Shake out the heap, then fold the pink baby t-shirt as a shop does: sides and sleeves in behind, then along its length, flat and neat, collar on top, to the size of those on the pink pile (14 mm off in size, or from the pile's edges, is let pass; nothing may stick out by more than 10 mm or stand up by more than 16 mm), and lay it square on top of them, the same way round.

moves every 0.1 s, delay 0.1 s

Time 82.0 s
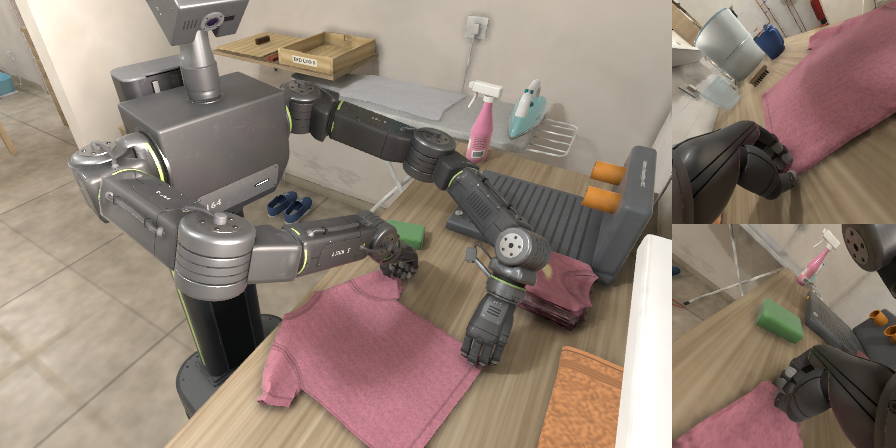C538 R534659411500600500569500573000t514537600i517550603m503551603r490551602l477552592e465589350 L565659363500600500557500582010t513470603i517448605m504446605r489449603l477448592e552607449

Rt503522486i499484493m500492497r500497500l500497500 Lt505466480i499519492m500511496
R497500498t505527482i500480491m501492497r500497500 L498500499t505470479i499519491m500510496
R497500498t506527481i500479491m501492497l500498500 L497499499t505477484m500508497r500502500l500502500
Rt506528480i501478490m501491496r500498500l500498500 L497499499t505483489i501516493m501505498r500502500l500503500
R497500498i500476489m500490496r500497500l500497500 L497499499t500512507i500498502m500500503r500506500l500506500
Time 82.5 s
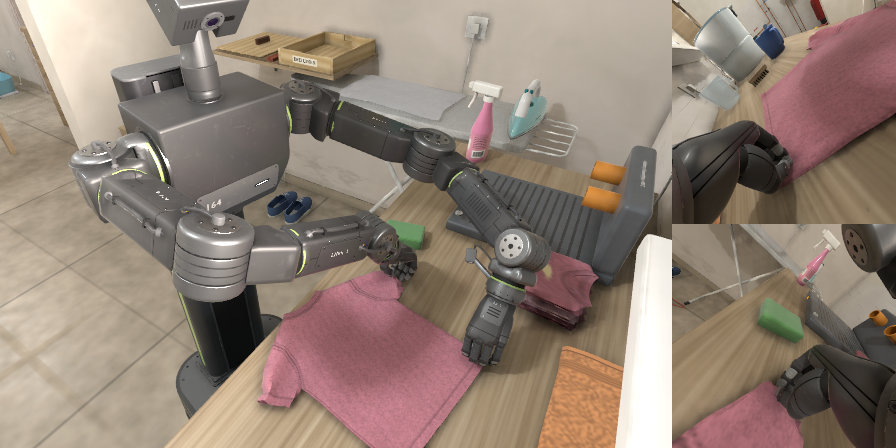C538 R533659411500600500569500573000t513541600i516550604m504547603r490547602l477549592e464589349 L565659363500600500557500582000t512455597i517453603m503454602r489452603l477450592e552607448

Rt505527480m500489495 Lt501510507i501499502r500506500l500506500
Ri499476488m501489495r500498500l500498500 L498500499i503501501m500501502r500506499l500506499
R498500499t506527480i499475488m502489495r500498500l500498500 Lt500502503i501504501m500504501r500506499l501505499
Lt500497500i500504500m500504500
R498500500t505527479i498475487m502489495r500498500 Lt500495500i500505500m500505500r500502500
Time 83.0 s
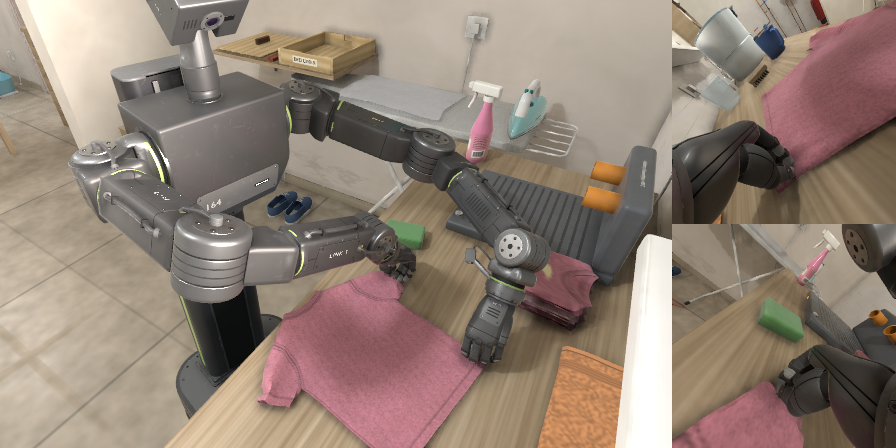C538 R533659410500600500569500573000t514543599i518550605m502546604r490544602l476545592e464589349 L565659362500600500557500582000t513464605i517453605m503456605r489460602l477458592e552607448

Rt506528478i499474486m502488494l501498500 Li500506499m500505500
Li500506499
Rr500499500 Lt501490497m500502499
Lt504472488i499514494m501507496
L499501501t505464481i498518491m501509494
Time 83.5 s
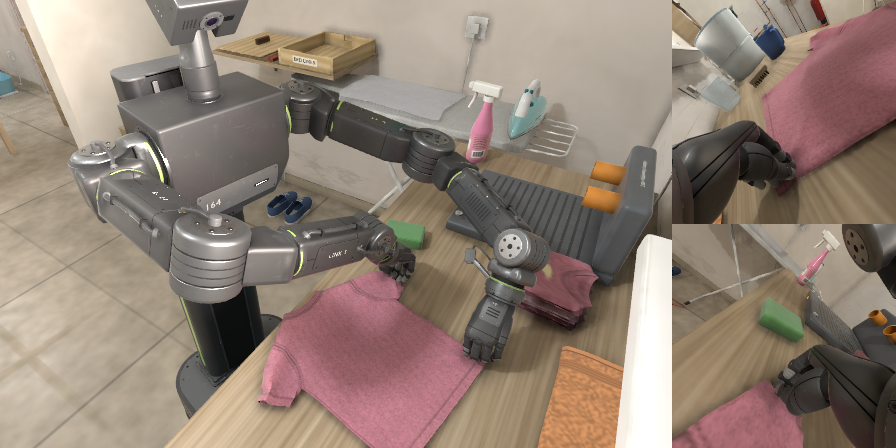C538 R533659410500600500569500573000t515543600i519549605m506546604r490542602l477543592e464589349 L565659362500600500558500582000t512464606i518457606m503460606r489462602l477460591e552607448

Ri497474487 L499498501t504475488i500513494m501505496r500498500l499498501
L498495500499500500500t503491496i501508497m500501499r500497500l499497500
L498492499t501509500i500496500m499493500r500490501l501494500
Rt504529478 L498491499499500501500t501505500i500501499m500498500r500496500l500497500
L498493499499500501500t501509500i500497499m500493500r500493500l500493500
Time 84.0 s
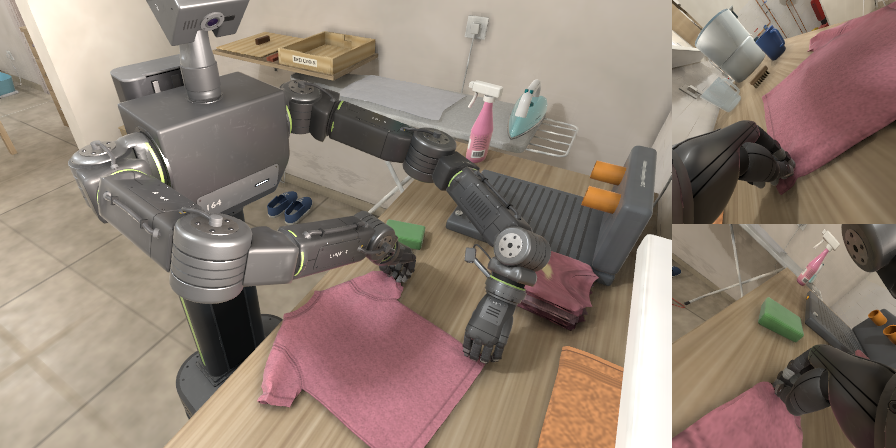C538 R533659410500600500569500573000t515543600i519549606m506545605r490541602l477543592e464589349 L565658362500600499558501582000t512461604i517454606m503458605r489458602l477457591e552606448

L498496499498500501500t500504500i500500499m500498500r500498500l500496500
Rm498487493 L498498499t500508500i500494500m500493500r500493500l499492500
Rt504529477i496474486 L498499499498500501500t500504500i500497500m500497500r500497500l500497500
Rr500499500 Lt500508500i500492500m500492500r500493500l500493500
Rt505529477i497473485l500499500 L499499499t500509500i500492500m500492500r500492500l500492500
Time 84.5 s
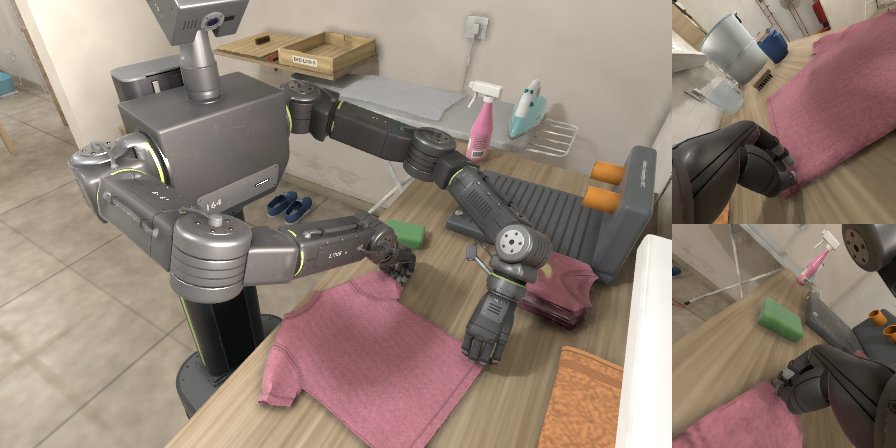C538 R533659410500600500569500573000t515544600i519549606m503544604r490541602l477543592e464589349 L564656361498600497558503582008t512471604i517450605m503450605r489450602l476448592e552606448

Rt504526479m501494497
Rt506517487i498482490r500499500 Ll500496500
Rt506515488
hold
Rm500497499l500499500
hold
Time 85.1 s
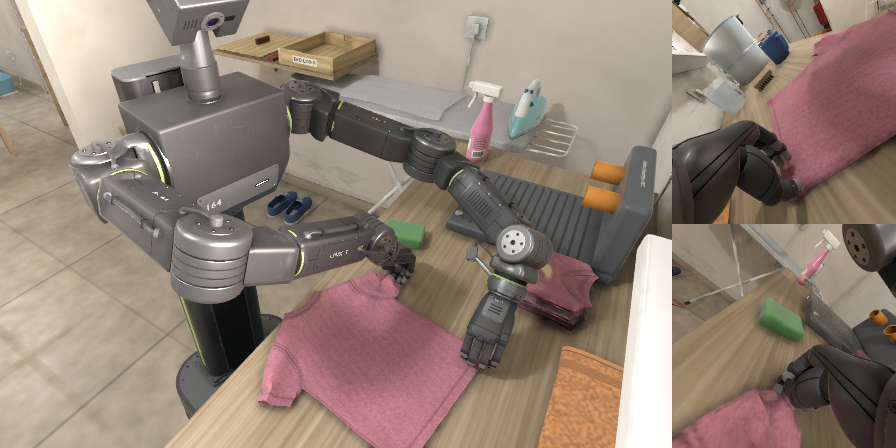C538 R533659410500600500569500573000t513556594i518540602m504536600r490540602l477542592e464589349 L564656361498600496557504582024t512480604i517443605m503443605r489442602l477440592e552606448

L498500501
L498501501
L498504501
L498506502
L498507502
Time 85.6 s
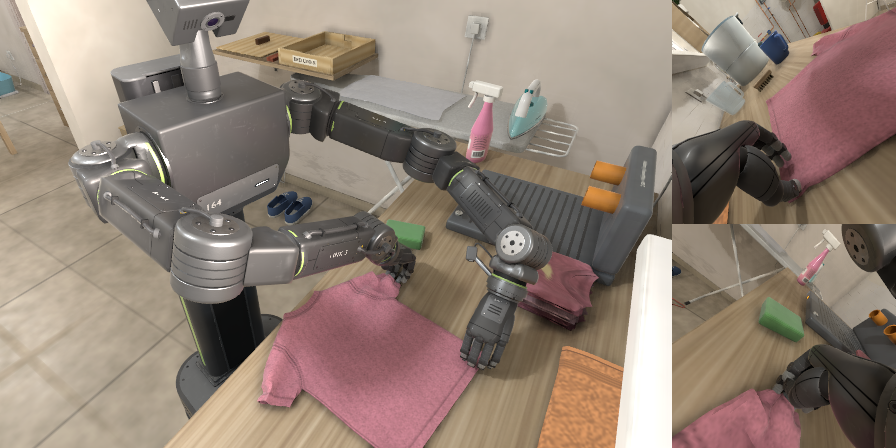C538 R533659410500600500569500573000t513556594i518539602m504533599r490540602l477541592e464589349 L564657361498600496557504582024t512480604i517443605m503443605r489442602l477440592e552607448

L498506502
L498504501
hold
hold
Lt501500501
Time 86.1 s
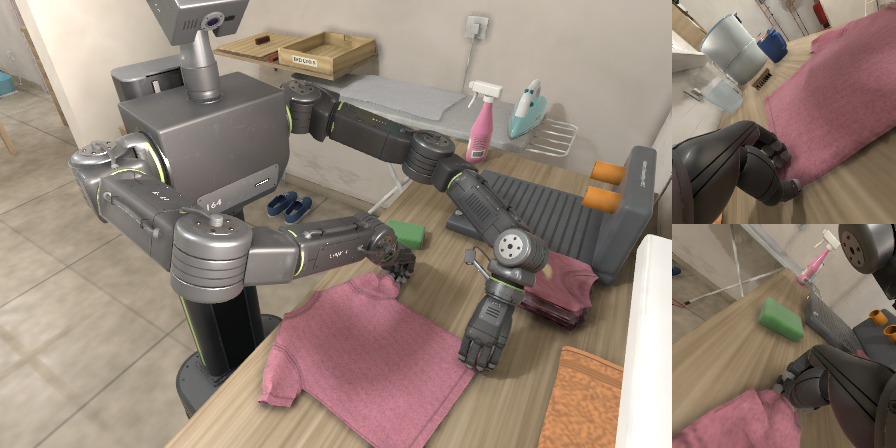C538 R533659410500600500569500573000t513556594i518539602m504533599r490540602l477541592e464589349 L564659362498600496558504582024t512479604i517442605m503443605r489442602l477440592e552608449

Lt501499501r500501500
Lt501494499i500503499m500501500r500506500l500506500
L498502500t502487497i500507499m500504500r500507500
L497502499t502481494i500511498m500506499
Lt502484494i500509497l501503500
L497500499t501489496i500508498m500505499r500503500l500503500
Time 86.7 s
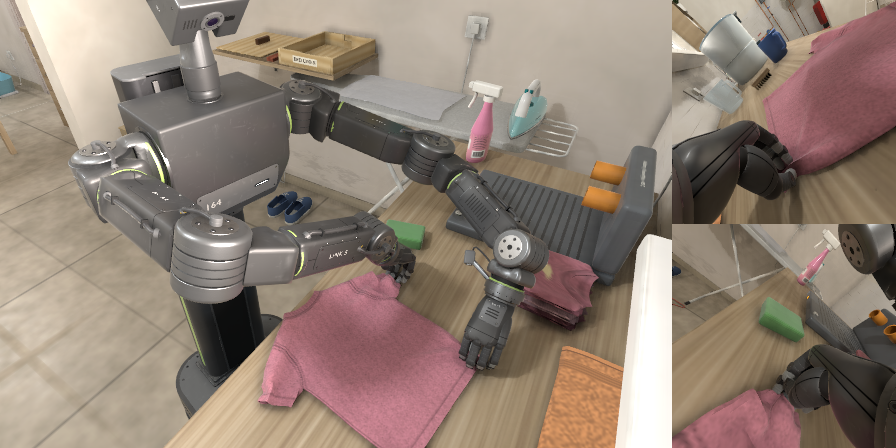C538 R533659410500600500569500573000t513556594i518539602m504533599r490540602l477541592e464589349 L564659361498600496558504582004t514465601i517450604m503447604r489448602l476446592e552608448

L497500499l500503500
L496500498m500503499r500503500l500503500
L496500497501500499500t501492497i499507498m500503499r500503500l500503500
L496500497t501491497i499508498m500504500
L496500497m500503499l500502500
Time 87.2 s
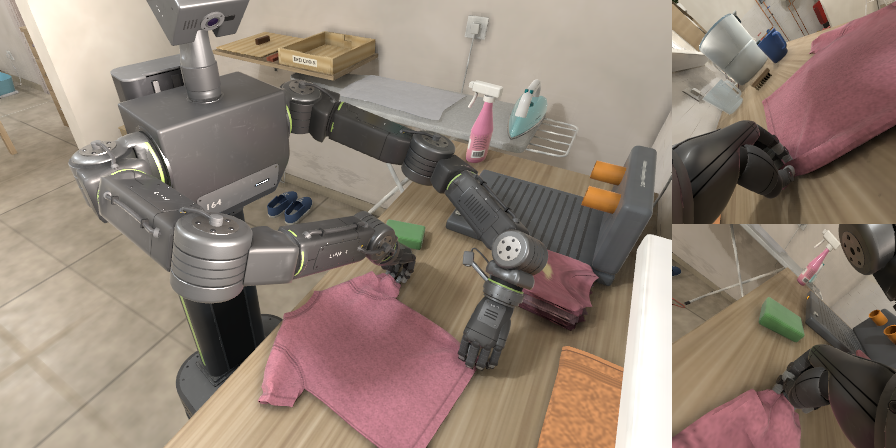C538 R533659410500600500569500573000t513556594i518539602m504533599r490540602l477541592e464589349 L563659361498600497558504582000t514464601i517451604m503451604r489452602l477451592e552608448

L496500498t501490496i500509497m500503499r500502500l500502500
Lt501489496i500510497m500504499l500502500
L497501499r500502500
Lt501488495
Lt501487495i500510496m501504499r500502500l500502500
L498501500i500511496
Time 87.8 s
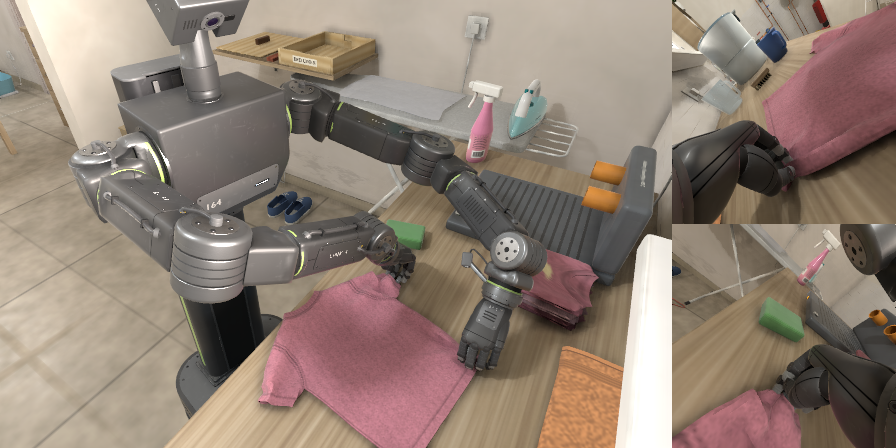C538 R533659410500600500569500573000t513556594i518539602m504533599r490540602l477541592e464589349 L563659360498600497558503582000t514464602i517452605m503453604r489456602l476454592e552608447

hold
L498501500t501486494m500504498r500501500
Ll501501500
hold
R498498499t503510493i498487493m500501501 L498500500501500500500
R497495498500500499500t503506496i498489495m500503502 L498499500m500504499
R496490497t502503499i498491496 L497497500501500499500
R494485496501500499500t502502499i498492496m500504502 L497494499501500499500i499512496r500501500
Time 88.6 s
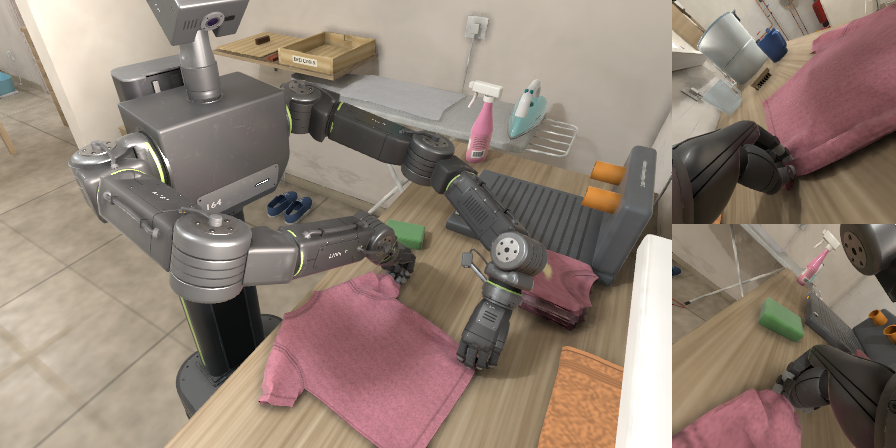C538 R533659410500600500569500573000t513556594i518540603m504533599r490540602l477541592e463588349 L562659360498600498558503582000t514463602i518452605m503455604r489457602l477456592e551608447

R493481495502500498500t502500501i497493497m500504503r500499500 L497491499501500499500t501486494
R492479493t501500501i497495498 L497490498502500499500l500501500
R490479491502500498500t502499501 L496490498502500498500i498513495r500501500
R489479490503500498500i499493497l500499500 L495491497502500498500t501486494m501503499
R488479489504499497500t502498502e480494484 L495492497502500498500l500501500
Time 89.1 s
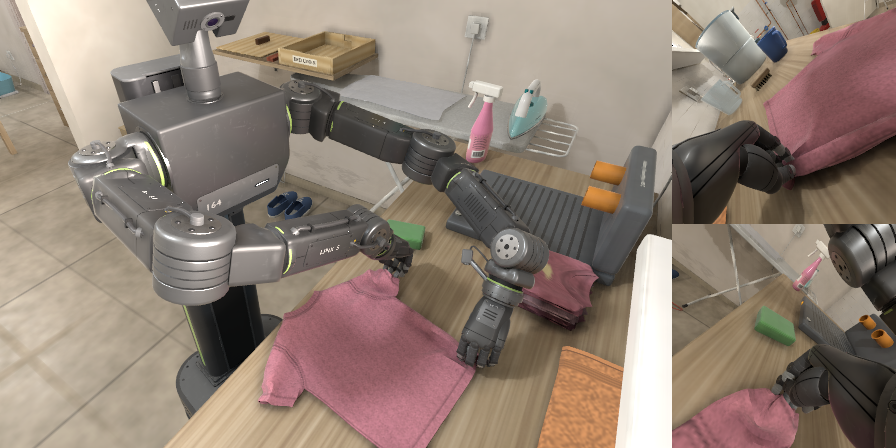C538 R530652407502600502569497572000t513556595i518541604m504534600r490539602l477541592e459585345 L562656359500600500557501582000t514463602i519452606m503455604r489458602l477457592e552606446

R486480487504499496500i498493497 L495493496503500498500
R485481485504500496500t501498502 L495493496m500504498
R484483484505500495500r500499500 L494493496502500498500t501485493
R483485483505500495500 L494494496502500498500
R482488481506500495500r500501500l500501500 L493495495503500498500
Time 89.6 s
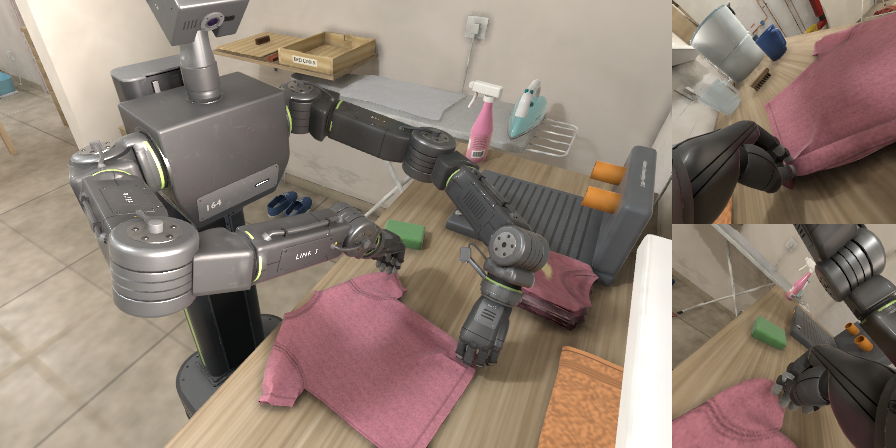C538 R526644402508599507568489572000t513556595i518541604m504534600r490539602l477540592e450583338 L561653357502600503558496582000t514463602i518451606m504456604r489459602l477458592e551604444

R480490479506500495500r500504500l500504500 L493496494
R479492478506500494500 L493496494502500498500
R480494480506500495500 L494497495
R483495484505500496500 L495497496501500499500
R488497489503500497500e481508493 L496498498
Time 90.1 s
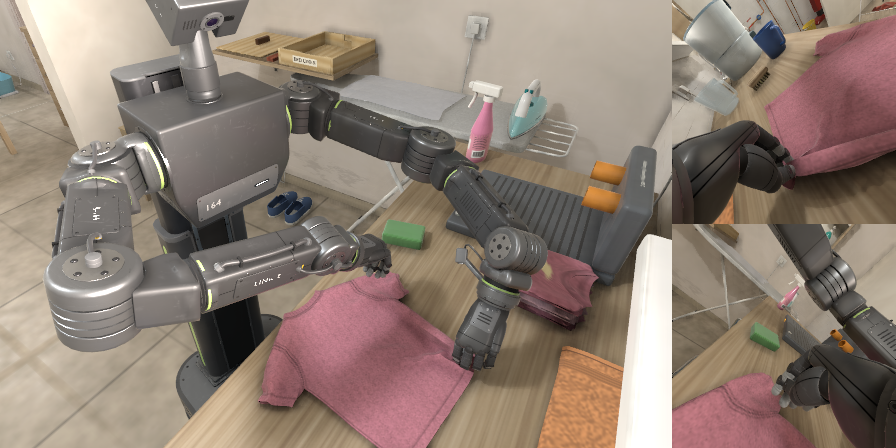C538 R518640393516597516567478571000t513556595i518541604m504534600r490542602l477544592e436587330 L558652355505600506557492582000t514463602i518451606m503456604r489459602l477458592e550602441

L497499500501500500500
hold
L499500501
hold
hold
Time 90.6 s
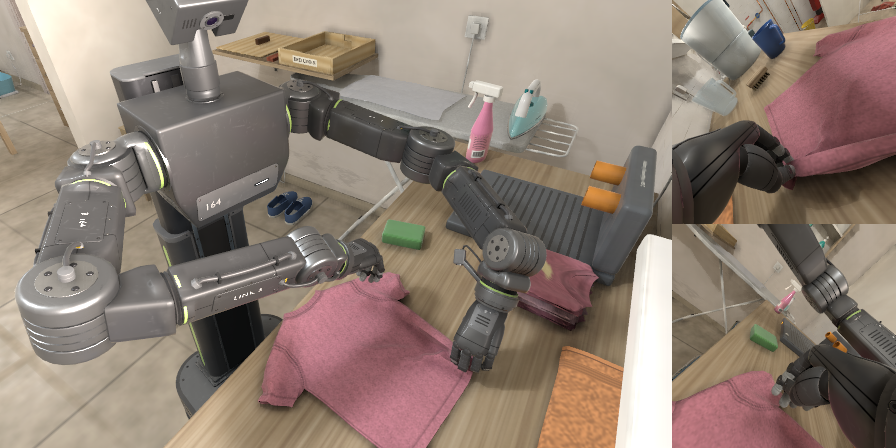C538 R516639391518597518566474570000t513556595i518541604m504534600r489542602l477544592e431589328 L558652354505600507557491581000t514463602i518451606m503456604r489459602l477458592e549602440

hold
R501500503500500501500t502497502
R504500505499500501500t501493504i499496498m500506503r500501500l500501500
R508502509498500502500t500482507i500503500m499511504r500505500l500505500
R512503513497500502500t500477509i500505501m499512505
R516505517497500503500t500472510i500510502m499513505r500508500l500506500
R519506520496500504500t500476510i499507502r500503500l500503500
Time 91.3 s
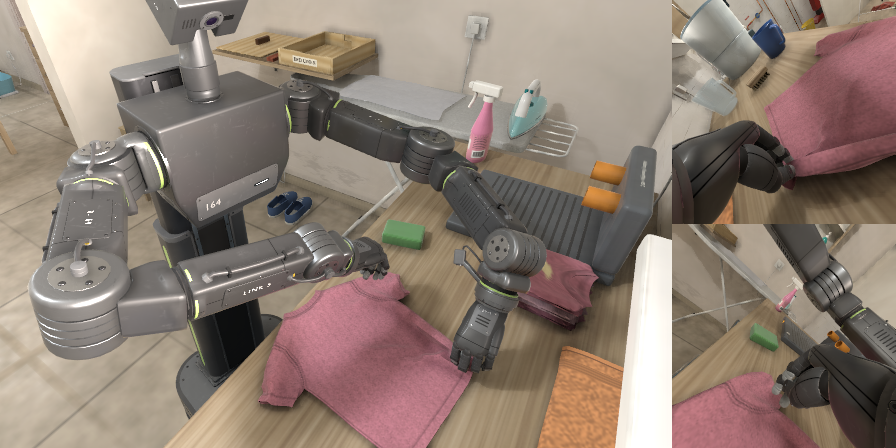C538 R518640393516597517567476571000t513554595i518541603m504533599r489546602l477547592e435588329 L558652354505600507557491581000t514463602i518451606m503456604r489459602l477458592e549602439

R520507521495500504500t500471510i500512502m499517506r500507500l500506500e535491518
R521508521495500504500t500476509i500507502m499513506r500499500l500501500e534491519
R520508520495500504500t500470510i501513503m499521508r500505500l500505500
R518509519495500504500t500475510i500508503m499517508r500499500l500499500
R515509516495500504500t500469510i501514503m499519507r500505500l500505500
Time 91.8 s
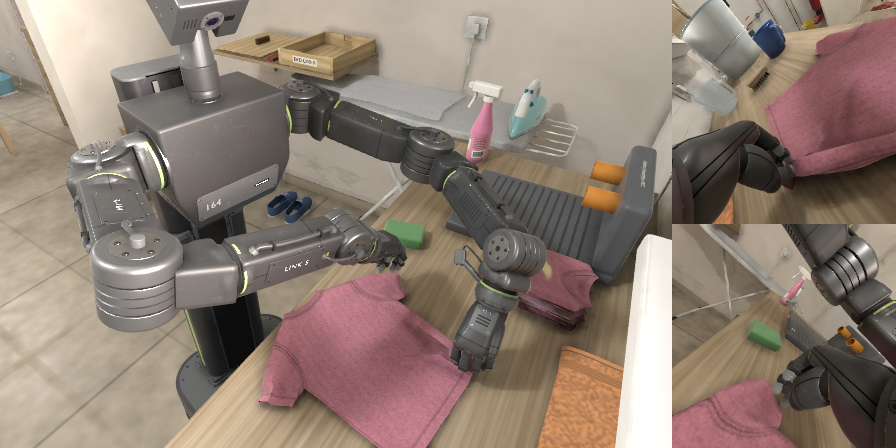C538 R526643400510599511568485572000t513553594i518541602m504533597r489551602l477553592e449585336 L558652354505600507557491581000t514463602i518451606m503456604r489459602l477458592e549602439

R512510513t500468510i499517503m499524508r500506500l500506500
R508511509497500502500t500468510
R505513507498500502500
R504515505498500502500m499519508
R503517504498500501500
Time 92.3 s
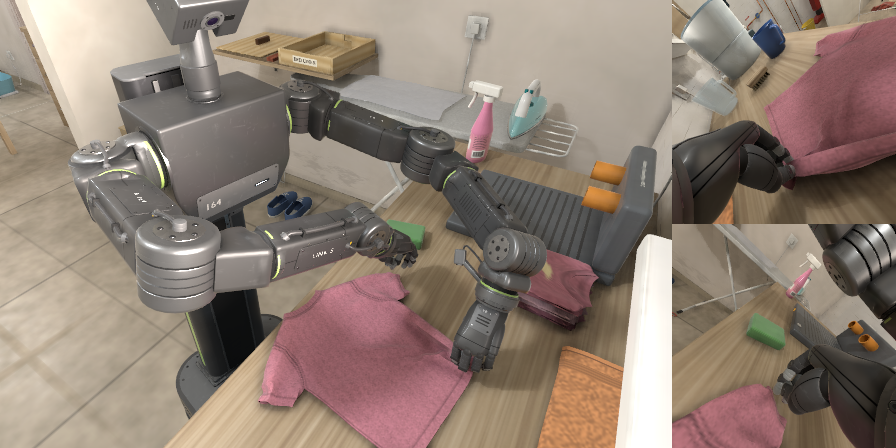C538 R531648405505600506568492573000t513551594i518541601m504537596r489558602l477560592e457585343 L558652354505600507557491581000t514463602i518451606m503456604r489459602l477458592e549602439

R503519504498500501500i500517505
R502519503m499518508
R501518503498501501500
R501517502e507508506
R500513501m499517508e504505504
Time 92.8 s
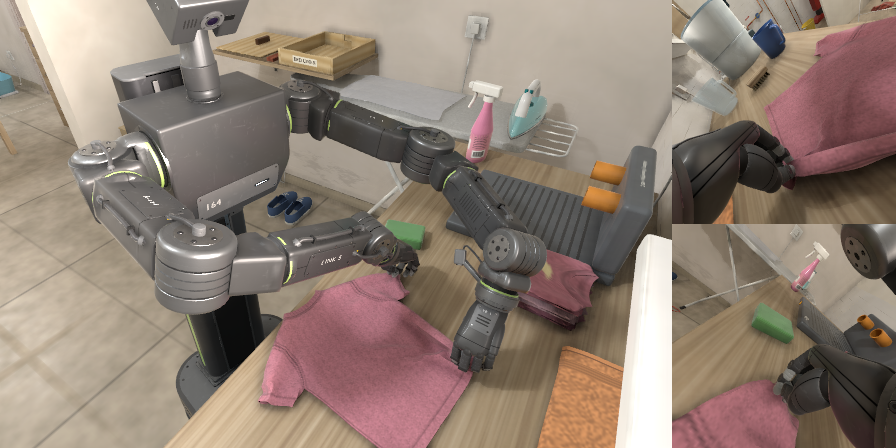C538 R533655407503600504568495573000t513550594i518541601m504538595r489559602l477560592e460589345 L558652354505600507557491581000t514463602i518451606m503456604r489459602l477458592e549602439

R500509501e503503503
hold
hold
hold
hold
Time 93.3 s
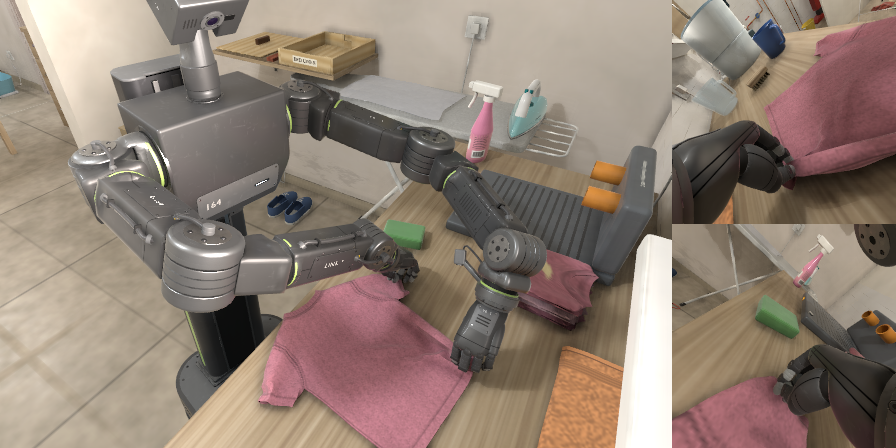C538 R534659407503600503569496572000t512550595i518541601m504538595r489559602l477560592e462590347 L558652354505600507557492581000t514463602i518451606m503456604r489459602l477458592e549602439

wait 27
R499497501
R499493501
R498488501
R498484500
R498484500
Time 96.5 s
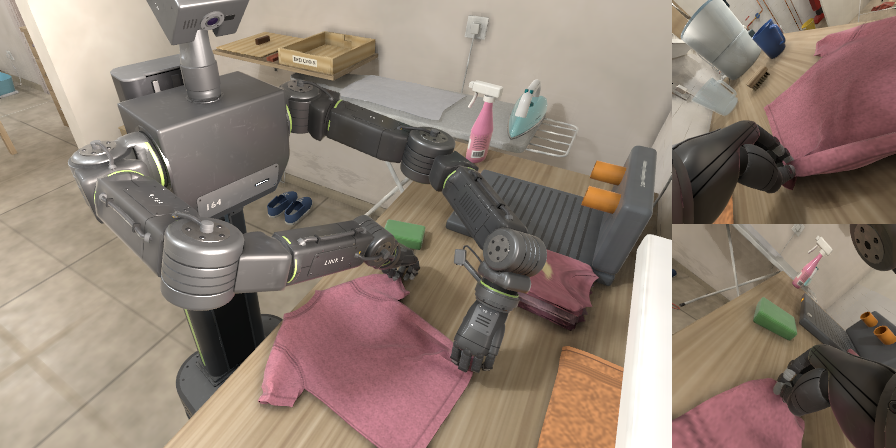C538 R534657407503600502569496572000t512549595i518541601m504538595r489559602l477560592e461589346 L558652354505600507557492581000t514463602i518451606m503456604r489459602l477458592e549602439

R498486500t500475510i500513505m499516510r500496500l500496500
R499490501t500470509i500518504m499519509r500502500l500502500
R499493501t500475509i500513504m499514507r500497500l500497500
Rt500470509i500518504m499517508r500503500l500504500
R499497500t500464510i501523505m499521509r500508500l500508499
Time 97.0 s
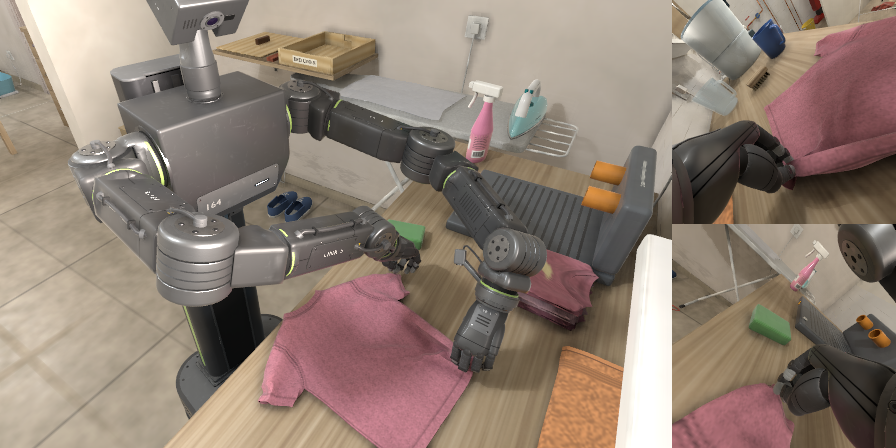C538 R534652407503600503569496572000t512549595i518541601m504538595r489557602l477559592e461586346 L558652354505600507557492581000t514463602i518451606m503456604r489459602l477458592e549602439

Rt500459509i501526505m499527509r500512500l500514500
Rt500458509i501527504m498531508r500512500l501510500
Ri501527504m499531509
Ri499514501m500518504l500502499
Rt500493500i499505500
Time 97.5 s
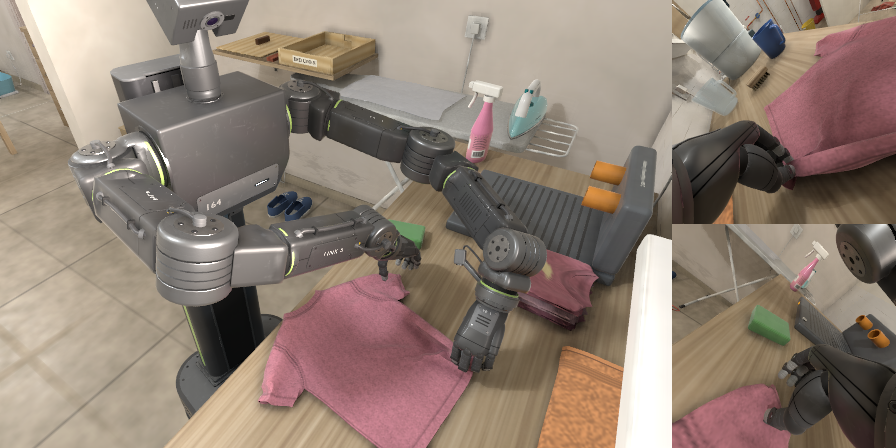C538 R534652407503600503569496572044t512511604i519568605m503568604r489572603l477572592e461586346 L558652354505600507557492581000t514463602i518451606m503456604r489459602l477458592e549602439

Ri499502500
Rl500501500
Rt500499500i500501500m500502500r500501500l500501500
Rt500495500i500505500m500505500r500505500l500504499
hold
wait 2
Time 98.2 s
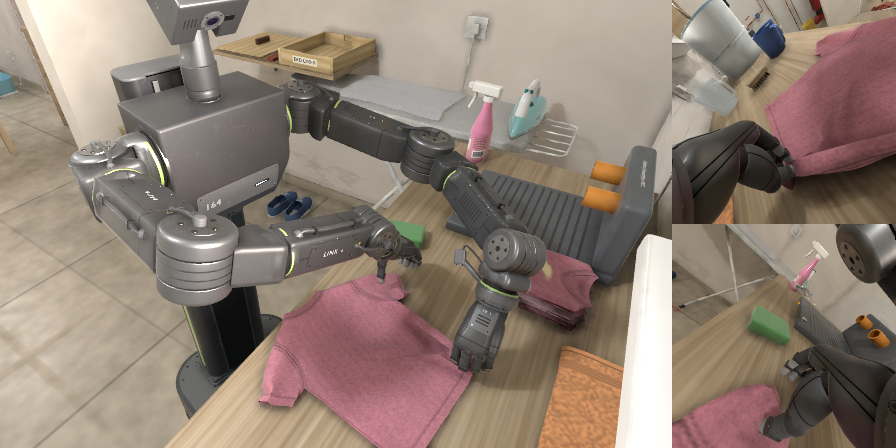C538 R534652407503600503569496572059t512504604i518575606m503575605r489576603l476577591e461586346 L558652354505600507557492581000t514463602i518451606m503456604r489459602l477458592e549602439

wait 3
Rt500503500r500497500l500498501
R498500500t501511500i499496500m501497500r500494500l500495501
R497501499t500503500i500499500m501498500r500499500l500494501
R497502499t500506500i500494500m500493500r500496500l500491501
R497503499t500505500i500490500m500488500r500491500
R497504499t500507500i500489500m500488500r500488500l500495500
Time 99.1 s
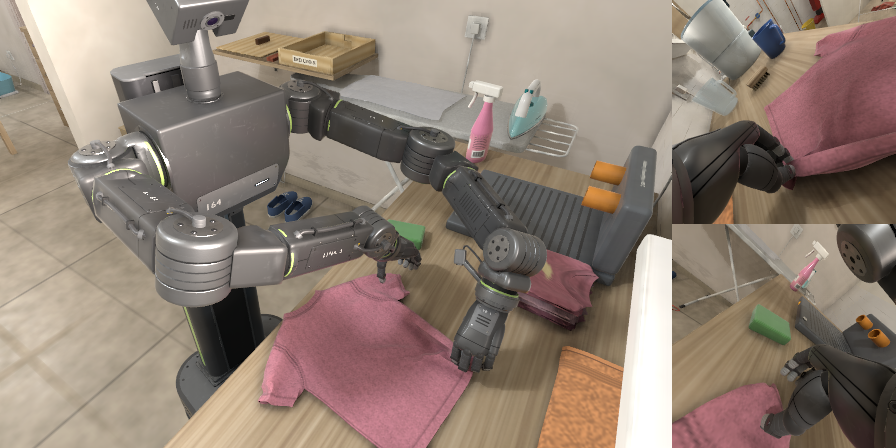C538 R533652407503600503569496572052t513508604i518573606m504573605r489573603l476570592e460586346 L558652354505600507557492581000t514463602i518451606m503456604r489459602l477458592e549602439

R497504499t500510500i500489500m500490500r500489500l501496500
R497505499t500511499i500495499m500498499r500495499l500495500
R498506499t500499500i500498500m500498500r500497499l500499500
R498508500t500501500i500498500m500498500r500499500l500497500
R499510500t501512497i500492498m500496499
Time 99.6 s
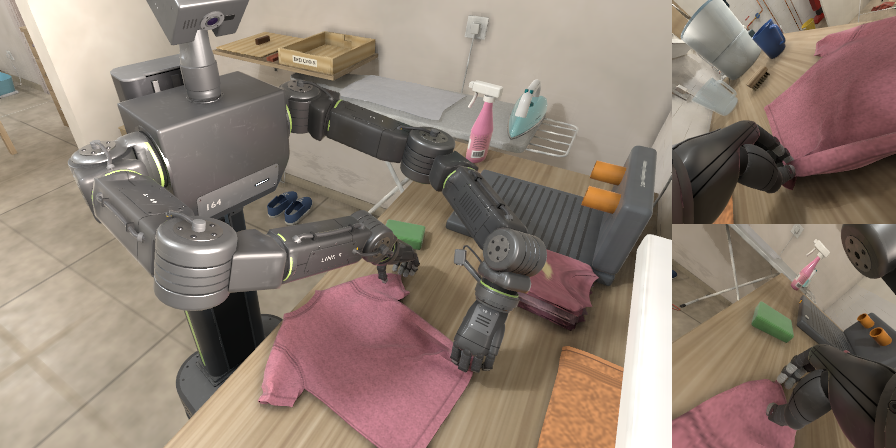C538 R533654406503600503569496572027t513520604i518560605m503561605r489560602l477563592e460588345 L558652354505600507557492581000t514463602i518451606m503456604r489459602l477458592e549602439

R499511501t500501500i500498500m500499500l500499500
R499510501t500507498i500495499m500497499r500496500l500495500
R498508500t499495502i500503501m500501501r500499500l500499500
R498505500
Rr500502500
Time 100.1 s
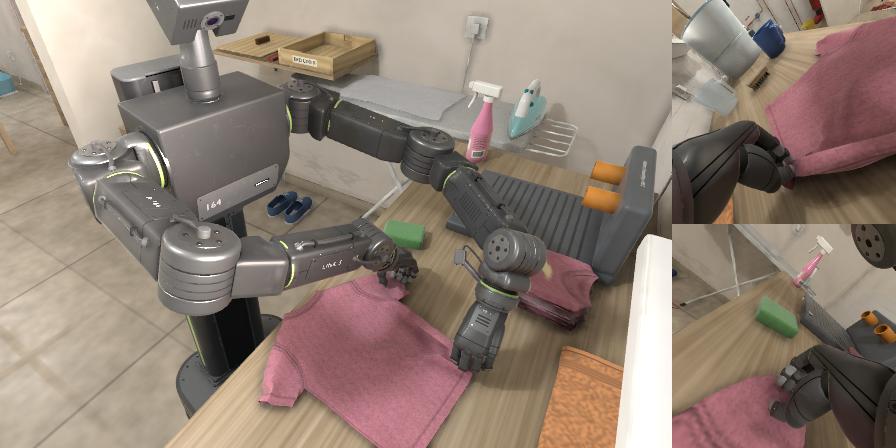C538 R533659406503600503569496572018t513525603i518555605m504557605r489557602l477559592e460590345 L558652354505600507557492581000t514463602i518451606m503456604r489459602l477458592e549602439

Rt500495501
hold
Rt500494501
Rt500493501
Rt500497501i500499500m500499500r500498500l500499500
Rm500498500
R498502499500499501500t500499500m500499500r500495500l500495500
R497502499t500505499i500497500m500498500r500494500l500494500
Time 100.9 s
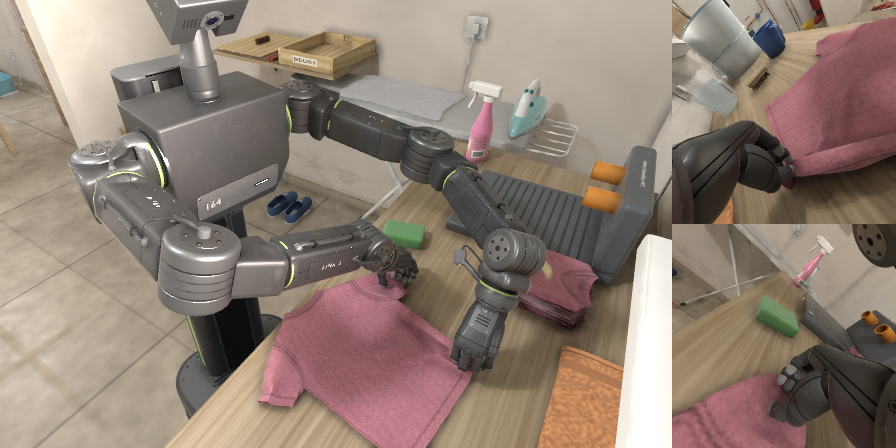C538 R533659406503600502569496572021t513523604i518557605m504557605r489558602l477560592e461590346 L558652354505600507557492581000t514463602i518451606m503456604r489459602l477458592e549602439

R497502499t501510497i500494499m500497499
R497502499t501512497i500494498
R497501499t501510497i500495498m500497499r500498500l500498500
R497501499499501500500i500497499
R497500499i500498500m500498500l500498500
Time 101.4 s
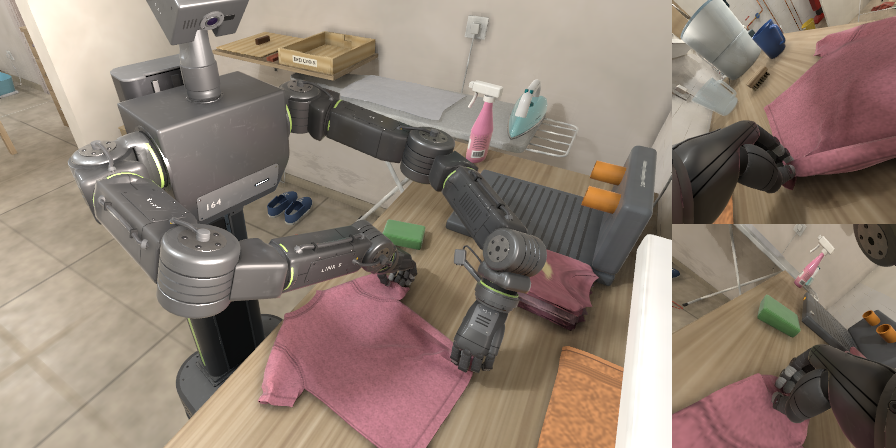C538 R532659406502600503568497573005t514535601i518551604m504554604r489552602l476553592e460591345 L558652354505600507557492581000t514463602i518451606m503456604r489459602l477458592e549602439

R497500499i500498500r500499500
Rr500499500
R498500499500500501500t500502500i500498500m500499500r500498500l500499500
R498500499m500498500
R497500499i500498500l501499500
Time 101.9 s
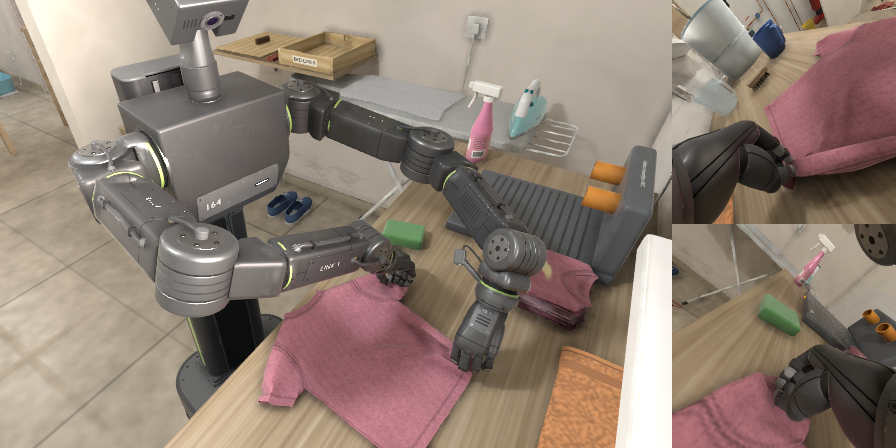C538 R532659405502600502569497572001t514537601i518549604m504552604r489550602l476551592e460590345 L558652354505600507557492581000t514463602i518451606m503456604r489459602l477458592e549602439

Rt500503499i500497499m500498500r500499500l501498500
Rr500499500
hold
R499500500499500500500m500499500r500499500
Rt500503499i499497499
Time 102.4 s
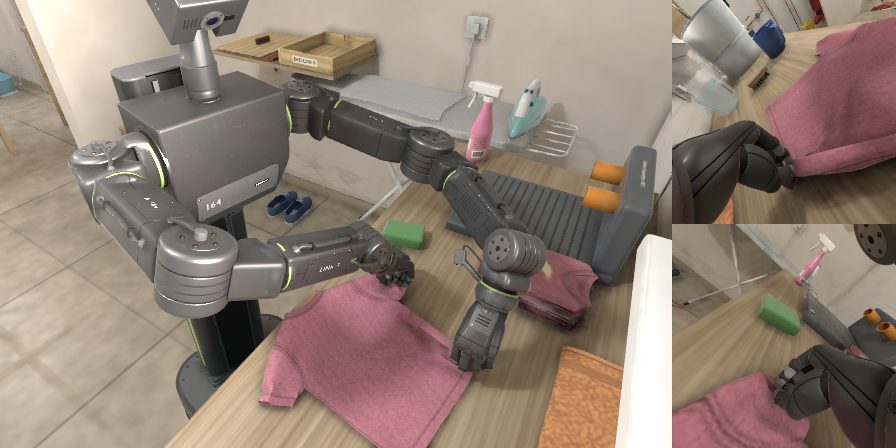C538 R531659405501600502569498572000t514537601i518549604m504550604r489548602l477549592e460590345 L558652354505600507557492581000t514463602i518451606m503456604r489459602l477458592e549602439

hold
Rt500505499i500496499m500499500r500499500l500499500
Rt501506498i500495499
R498499500m500498500
Rt501507498i499494499r500499500l500499500
R498498501t501507497e501498501
R499498501i500493498m500498500r500498500l500499500e501498501
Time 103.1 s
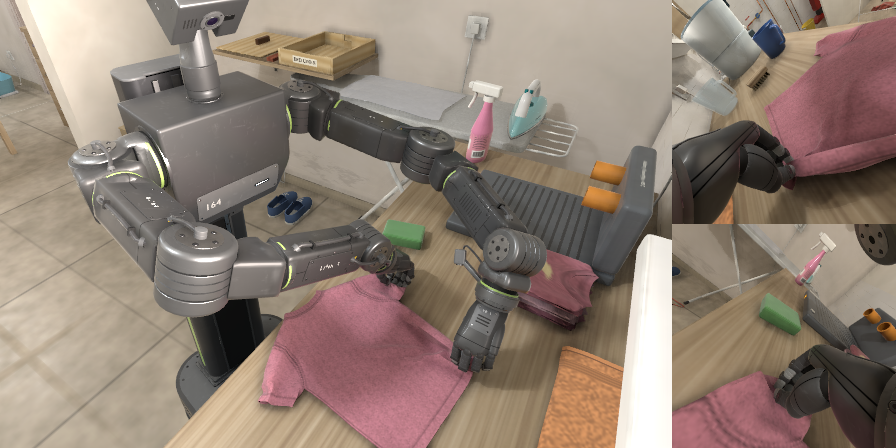C538 R531659405501600501569498573000t513539601i517548605m504548604r489546603l477548592e460590345 L558652354505600507557492581000t514463602i518451606m503456604r489459602l477458592e549602439

R499498501t501507497m500497499l500498500e501498501
hold
Ri499493497r500499500
hold
R499499500
hold
Ri500494498
hold
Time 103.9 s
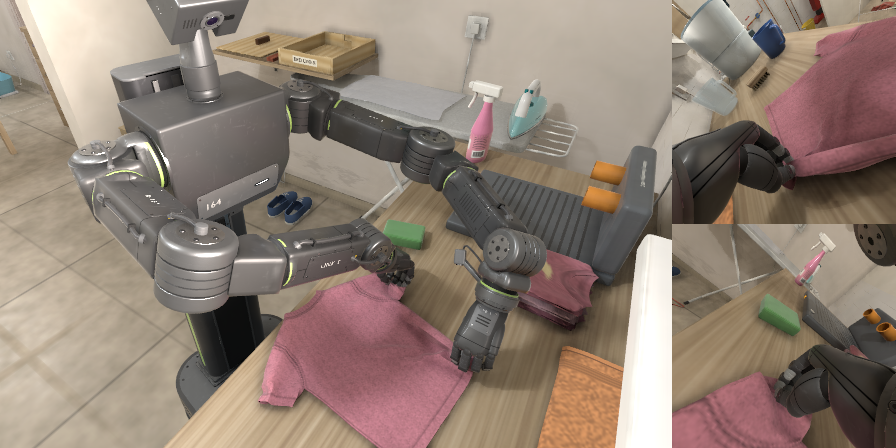C538 R531658405501600501569498572000t513540601i517547604m503547604r489544603l477546592e460589345 L558652354505600507557492581000t514463602i518451606m503456604r489459602l477458592e549602439

hold
R498496500r500499500 L499498501t501487494
R497493500501500499500 Li499513495
R497488499502500498500t501506498 L499497501t501488495m500503499
R496485498 L499497501i499512496
R495483497502499498500l500499500 L499496502r500501500
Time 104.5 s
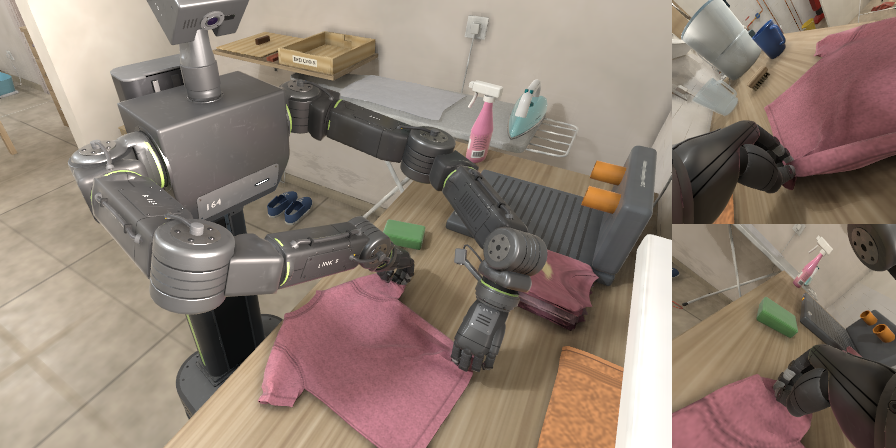C538 R531656404503600502569497572000t513541601i518546605m503547604r489543603l477546592e459588344 L558651354505600507557492581000t514463603i518451606m503456604r489459602l477458592e549602440

R494482495503500497500 L499496502
R493482494504500496500t501506497m500497499 L499496501l500501500
R491482492504500496500i499494497 L499495500500500499500
R488482490505500496500 L498495500501500499500
R486481488505500495500 L497494500
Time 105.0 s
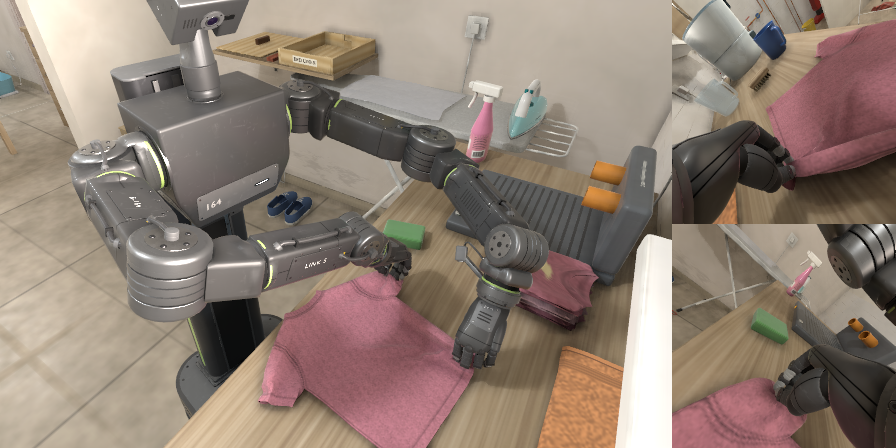C538 R529649402507600507568490572000t513541601i517546604m503547604r489543603l477545592e454587340 L558650354505600507557491581000t514463603i518452606m503456605r489460602l477458592e550601440

R485482487505500495500i500493498 L497495500502500499500
R486484487505500495500e475501485 L497495499502500498500
R488487489504500496500 L498496499e497495495
R491490492504500497500 L498496499e498494495
R494494496
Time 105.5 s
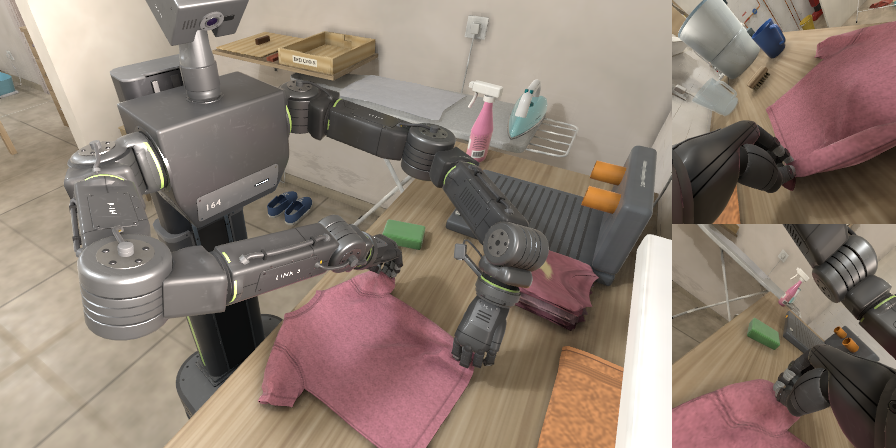C538 R524642397514598513568481571000t513541601i518546605m503547604r489543603l477545592e444586334 L558648354507599509557488581000t514463603i518452606m503456605r489460602l477459592e549599439

hold
hold
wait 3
R497499499 L499498501
R495498497501500499500 L499497501
R491496493502500498500 L499494501501500500500
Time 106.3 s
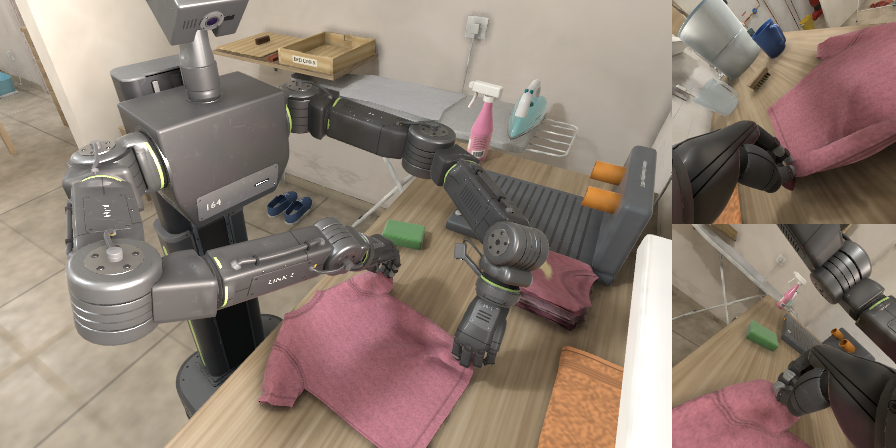C538 R523641396515598515567479571000t513541601i518546605m503547604r489543603l477545592e442587332 L557648354507599509557488581000t514463603i518452606m503456605r489460602l477459592e549598438

R488494490502500497500 L499492500
R485492487503500497500 L498491499501500499500
R484492485503500497500 L498490499
R484493485504499497500 L499491500
R485493486503499497500 L499491500
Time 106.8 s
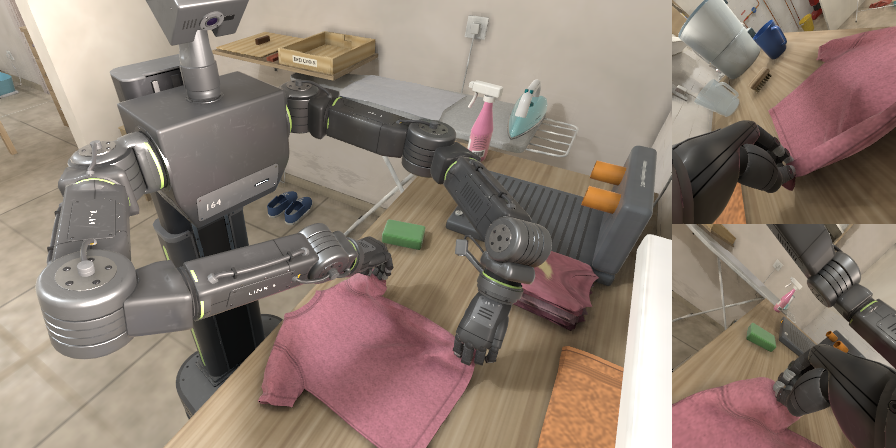C538 R519639392518597519567474570000t513541601i518546605m503547604r489543603l477545592e434589329 L557645353507599511557487581000t514463603i518452606m503456605r489460602l477459592e549597438

R488495490503500497500 L499492501
R491495493502500498500 L499494501
L499496501
R497498498
hold
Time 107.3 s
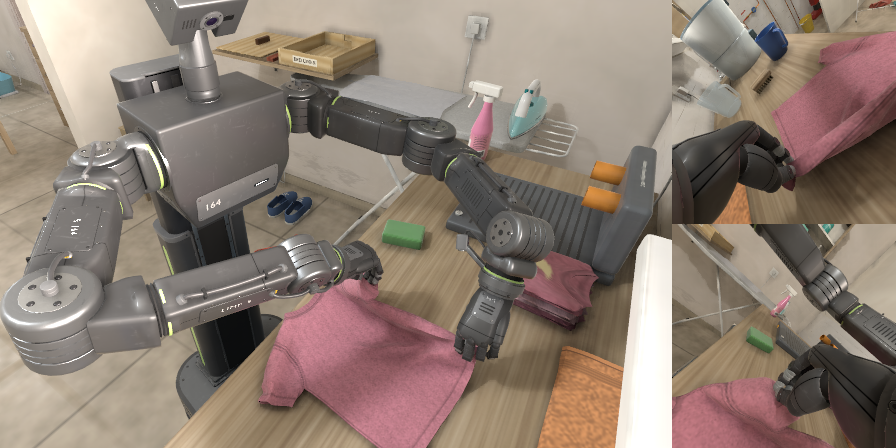C538 R515637387521595522565469569000t513541601i518546605m503547604r489543603l477545592e426592327 L557642353508599511557487581000t514463603i518452606m503456605r489460602l477459592e549595437

R499500501
hold
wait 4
L499499502
hold
hold
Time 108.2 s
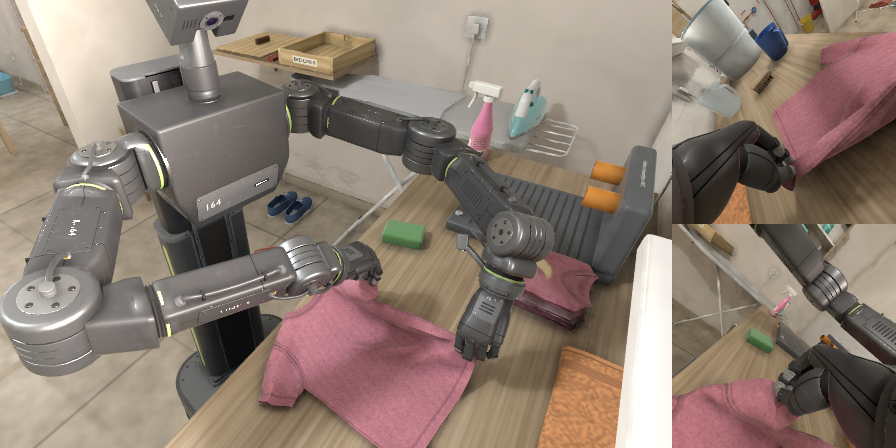C538 R514637387521595522565469569000t513541601i518546605m503547604r489543603l477545592e426593327 L557642353508599511557487581000t514463603i518452606m503456605r489460602l477459592e549595437

hold
R498500499 L498500499501500499500
R496501497501500499500 L496500497
R493503494 L493500494
R490504491502500498500 L491501492501500499500
R488506489502500498500 L489501491
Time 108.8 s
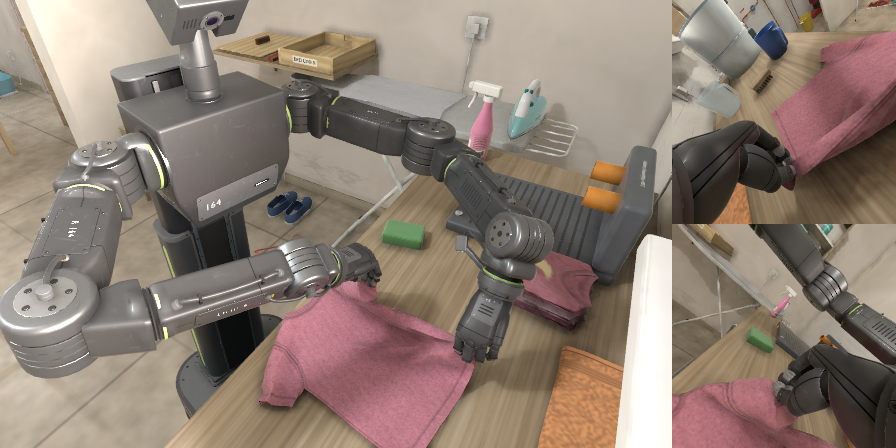C538 R514637386522595523565468569000t513541601i518546605m503547604r489543603l477545592e425594326 L557643352508599512557486581000t514463603i518452606m503456605r489460602l477459592e548595436

R487507488503500497500 L489502490502500499500
R488507488503500497500 L490502491
R489508488503500497500 L492503493501500499500
R490508490 L494504496501500499500
R491509492502500498500e486511500 L496505498501500498500
